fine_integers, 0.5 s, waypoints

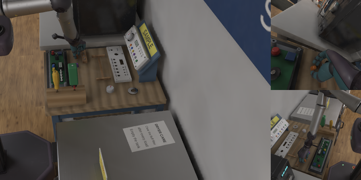R 472 194 23, 0 0 -100, 40 92 0, 25, tips 15 27 124, 23 67 125, 7 67 126, -10 41 66, -21 39 60. Base. Camera 297 -1507 1209, 24 72 -65, 96 -27 5
47205,19363,2350,-6417,-30748,-66,2504,1463,2707,12430,2343,6704,12539,659,6718,12551,-988,4064,6584,-2125,3915,5952,0,0,0

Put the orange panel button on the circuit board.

47116,19382,2328,-6571,-30788,-20,1254,1471,3352,12433,2346,5995,12547,659,5863,12560,-992,4073,6549,-2099,3907,5956,42,53,2
